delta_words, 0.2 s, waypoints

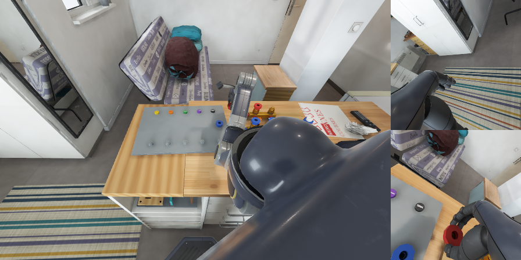R 199 522 656, 0 100 0, 10 0 99, 33, tips 15 22 124, 24 69 125, 6 71 125, -11 43 56, -22 42 51. L -508 484 -36, 0 100 0, 71 0 -71, 96, tips 15 12 123, 21 -106 124, 4 -106 125, -13 -107 122, -28 -104 102. Base. Head -45 48. Camera 1549, 0 74 67, 100 0 0

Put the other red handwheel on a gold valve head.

R right 51 up 13 away 3 cw 3 tipright 1 close 15t501517496i499492498m500492497r500500500l500500500 L right 0 tipaway 0 B500500500
